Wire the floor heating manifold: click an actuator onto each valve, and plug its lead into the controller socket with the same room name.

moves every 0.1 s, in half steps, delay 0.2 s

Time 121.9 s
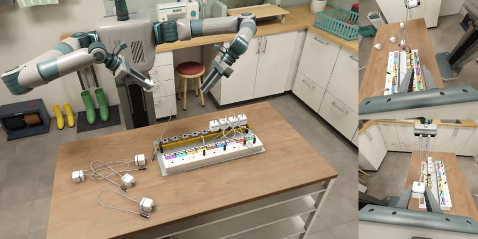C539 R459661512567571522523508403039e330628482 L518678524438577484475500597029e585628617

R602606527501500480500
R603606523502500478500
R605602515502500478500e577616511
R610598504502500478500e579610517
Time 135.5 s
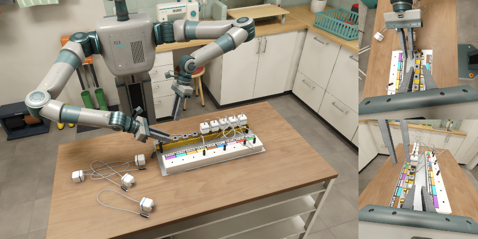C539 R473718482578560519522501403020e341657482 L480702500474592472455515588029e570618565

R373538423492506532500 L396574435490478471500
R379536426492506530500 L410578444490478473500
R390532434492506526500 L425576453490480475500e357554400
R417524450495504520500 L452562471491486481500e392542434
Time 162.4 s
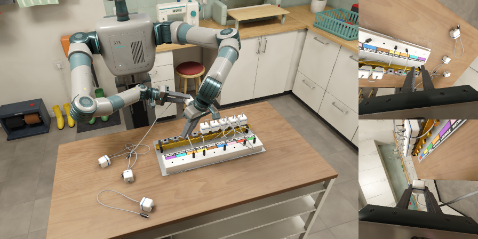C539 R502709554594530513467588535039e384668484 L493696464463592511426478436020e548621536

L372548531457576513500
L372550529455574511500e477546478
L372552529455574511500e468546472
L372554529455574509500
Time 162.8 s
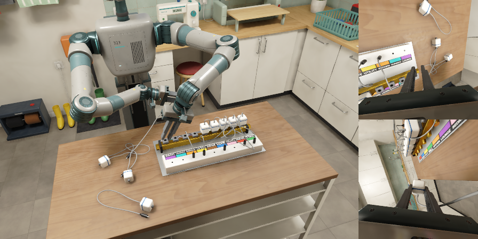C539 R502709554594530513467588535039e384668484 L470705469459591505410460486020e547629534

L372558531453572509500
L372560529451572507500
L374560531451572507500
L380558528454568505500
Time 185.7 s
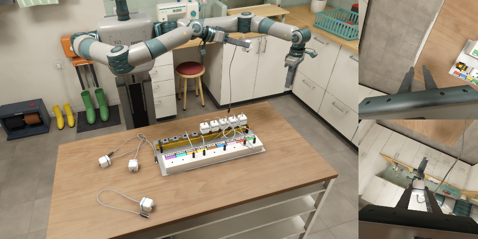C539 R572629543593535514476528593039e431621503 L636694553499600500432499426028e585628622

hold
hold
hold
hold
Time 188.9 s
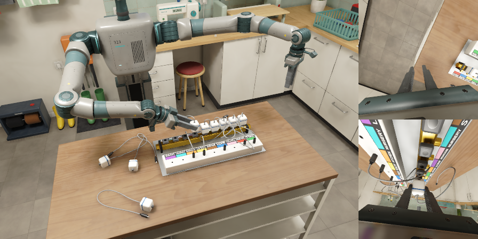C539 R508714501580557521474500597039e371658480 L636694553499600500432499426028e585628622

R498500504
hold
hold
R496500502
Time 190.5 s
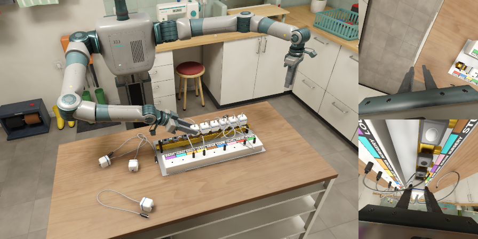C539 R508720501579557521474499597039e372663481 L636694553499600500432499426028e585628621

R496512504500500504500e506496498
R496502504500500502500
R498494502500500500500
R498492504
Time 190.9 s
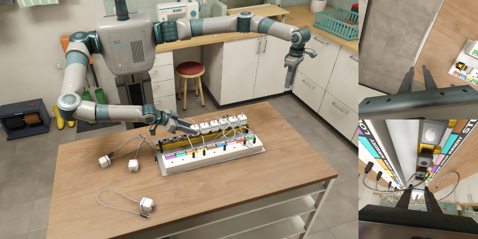C539 R508720501579557521475500597039e372663481 L636694553499600500432499426028e585628621

hold
hold
hold
R498492504500500498514
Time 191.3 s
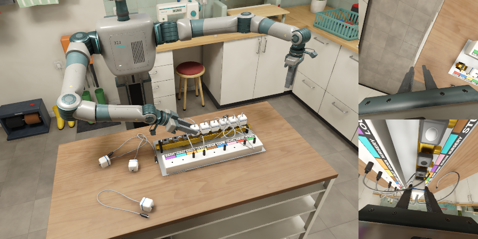C539 R508720501579558521475500597039e372662481 L636694553499600500432499426028e585629621

hold
hold
hold
R494500500
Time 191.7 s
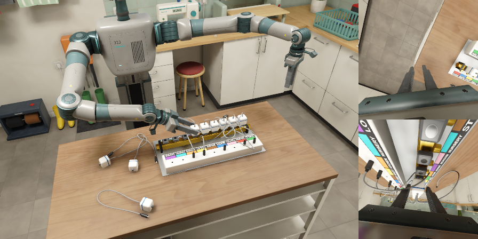C539 R508719501579557521475500597053e372662481 L636694553499600500432499426028e585628622

R484492497
R470478494
R443456488
R423436485500498502500
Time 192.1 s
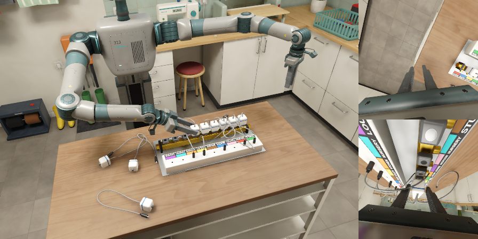C539 R507719501579557521475500597053e371662481 L636694553499600500432499426028e585628621

R442412500500496504500e451438487
R482400525498492504500e499422486
R540418563498490506500e561430490
R582452590495488508475
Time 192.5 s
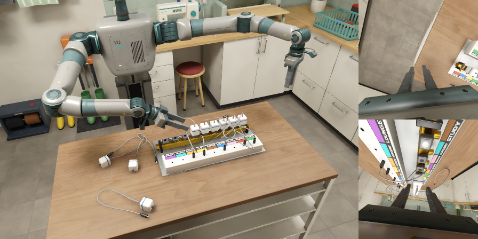C539 R496707499578558522474500596053e360655479 L636694553499600500432499426028e585628622

R605478607495488508500
R609492608495488508500
R607500608498488506500e648492532
R605508607498488506500e647498542
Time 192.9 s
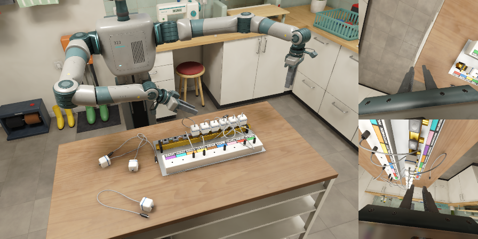C539 R511698515574563526467500594028e376644478 L636694553499600500433499426028e585629621

R603528603496488506500e643512552
R597552599496488506500e632530559
R586582586496488506500e616552564
R571604573498486506500e600570567
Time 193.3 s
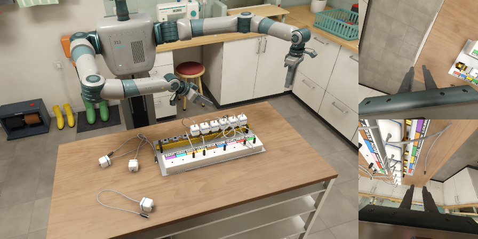C539 R531702533569566530459501591028e402644485 L636694553499600500432499426028e585628622

R552616554498488506500
R537614541498490504500
R522592526498494504500
R513562517498496502500
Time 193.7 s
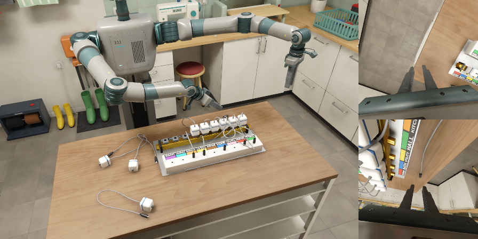C539 R544720546563569535451500587028e420654496 L636694553499600500432499426028e585629622

R503532508
R500512504
hold
R498498500500500500500
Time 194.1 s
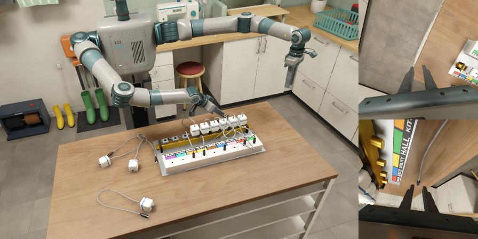C539 R547732549561571536449500586028e425664503 L636694553499600500432499426028e585629622

hold
hold
R504506506
R513516511
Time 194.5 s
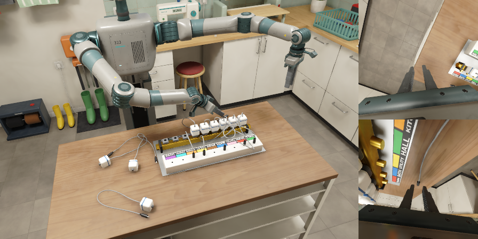C539 R547732549561571536449500586028e425664503 L636694553499600500432499426028e585629622

R523528518
R529534522
R529534522e533526542
R523526518500500498500e530522536
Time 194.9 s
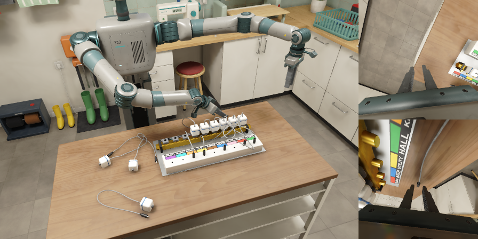C539 R550735550561571536449500586028e428667506 L636694553499600500432499426028e585629622

R513514511
hold
hold
hold
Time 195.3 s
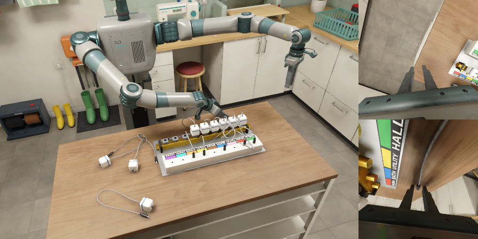C539 R554740553561570537449500586028e432671511 L636694553499600500432499426028e585628622

R496498502500500500472
hold
hold
hold
hold
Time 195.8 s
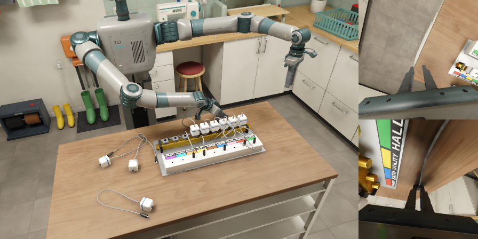C539 R554740553561570537449500586011e432671512 L636694553499600500432499426028e585628622

hold
R498482502
R496462500
R495426492504508504500
R489396481511518509500e492426465
R484372467523534516500e485410457
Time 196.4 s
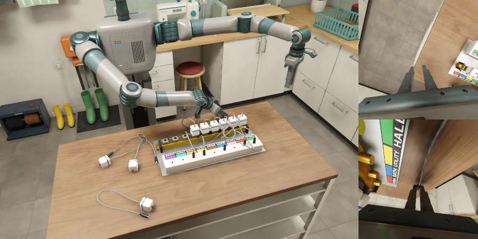C539 R554737553561570536449500586011e432669511 L636694553499600500432499426028e585628622

R479362454533546520500e477402454
R476356444539554523500e471402456
R474356442541556523500e471404462
R474358438541558521500e466408466
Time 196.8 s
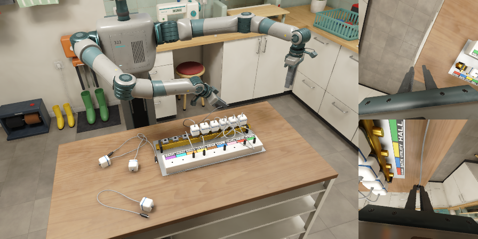C539 R552714546562571533471482594011e429654503 L636694553499600500432499426028e585629622

R474360436541558521500e468412474 Le501498490
R475368426543560521500e467420478
R476376412545562521500e467426482
R475398392547564519500e463444481
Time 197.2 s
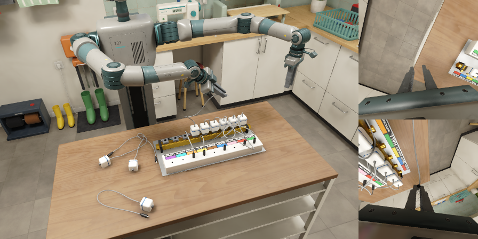C539 R548689534564572528509457590011e423635496 L636694553499600500432499426028e585629622

R478416378547564517500
R479438364545564517500
R480456356543562515500
R480470352543562515500
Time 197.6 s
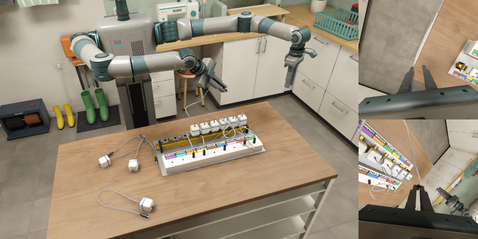C539 R544671514565572523547437562011e415623492 L636694553499600500432499426028e585628622

R480478350543560513500e498502500
R472488354543562511500e498500498
R460496359543564511500
R439512371545566511500
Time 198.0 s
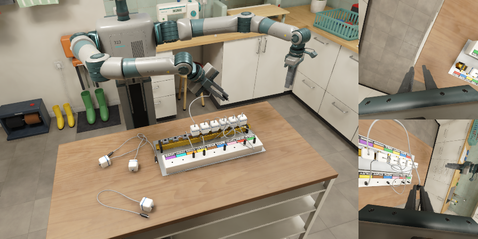C539 R541666487566573519570431520011e412622490 L636694553499600500432499426028e585628622

R421528388545566509500
R402546409548566507500
R389560428548564507500e402522461
R377572445548562505500e388520462
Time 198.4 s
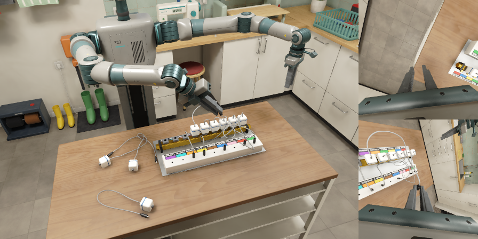C539 R530669464568573512572438470011e406623487 L636694553499600500432499426028e585628622

R374578459546560505500e386520468
R374586473546558503500e381520476
R377592484546558503500e391522482
R382600498548560501500
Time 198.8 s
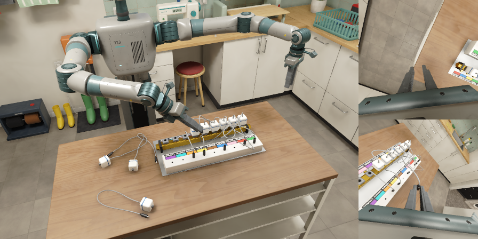C539 R508682453569572506554455429011e384627479 L636694553499600500432499426028e585628622

R391604511548560501500
R400608525546556501500
R416606530540550499500e448508500
R440594526528536500500
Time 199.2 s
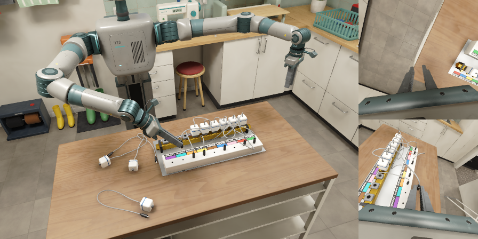C539 R488701453570571501522480404011e364629477 L636694553499600500432499426028e585628622

R463578517518522499500
R481558509 L498498502
R492546503
R496526502
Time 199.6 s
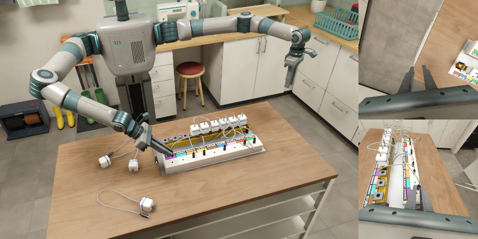C539 R478718457571571498501497400011e356631477 L636694553499600500432499426028e585629621

hold
hold
hold
hold
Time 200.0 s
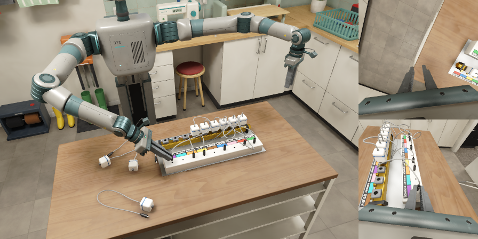C539 R477723457571571498500497400011e356635477 L636694553499600500432499426028e585629622

R500502500502500502500
R500508500504500502500
R500510500
R498512500
R498514502
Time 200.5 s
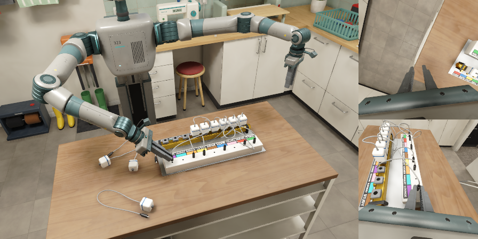C539 R478724457570572500500499400011e357636477 L636694553499600500432499426028e585629622

R498516504500500502500
R496520506500500504500
R494528506502500506500
R493532508501500508500
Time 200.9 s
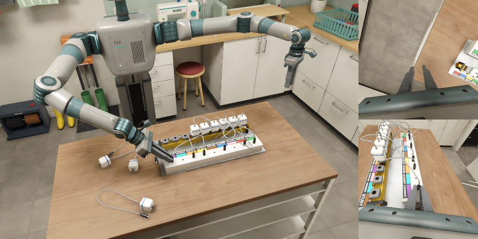C539 R478725457570572499500499400011e357638477 L636694553499600500432499426028e585628622

R491536507
R491532507501500510500
hold
R494518506502500506500
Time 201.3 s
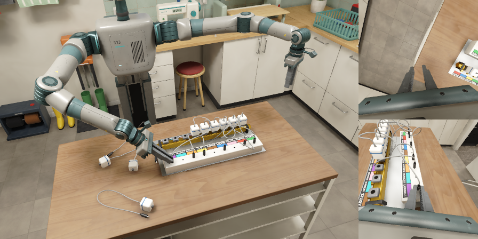C539 R478727457570572499500499400011e358639477 L636694553499600500432499426028e585628621

R496508504502498502500
R498500504502498500500
R498496502
R498494502500500500500
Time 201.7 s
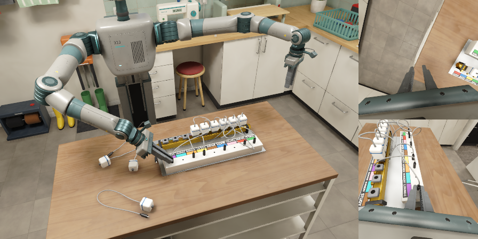C539 R478727457570572499500499400011e358639477 L636694553499600500432499426028e585629621

hold
hold
hold
R498494502498500500514
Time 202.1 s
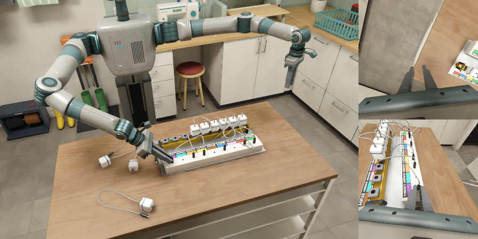C539 R478727457569572500500499400011e357639477 L636694553499600500432499426028e585629622

hold
R498498504500500500500
R498500504
R496498502 L494498500500500498529
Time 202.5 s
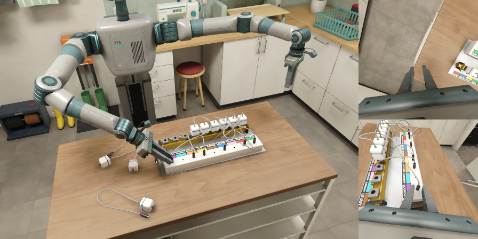C539 R478726457569572499500498400025e358638477 L636694553499600500432499426028e585629622

R486488501 L482498495
R472474502 L467498490496502500500
R448448502498498500500e452464503 L435498478494506500500
R428430501494494502500 L404498465490510499500
